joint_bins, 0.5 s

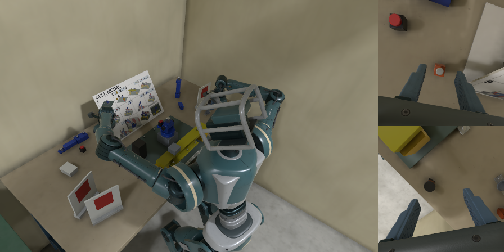R joints 124 66 -114 107 -75 94 -42, 416 -337 158, 0 -1 -100, 98 -17 0, 68. L joints 107 29 -122 60 -78 66 48, 653 283 79, 27 10 -96, 33 -94 0, 46. Torso joints 291. Base. Camera -337 567 1029, 55 -51 -65, -62 -78 9

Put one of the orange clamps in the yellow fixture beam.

107 121 113 50 118 109 82 158 128 128 128 128 128 128 128 106 128 128 128 128
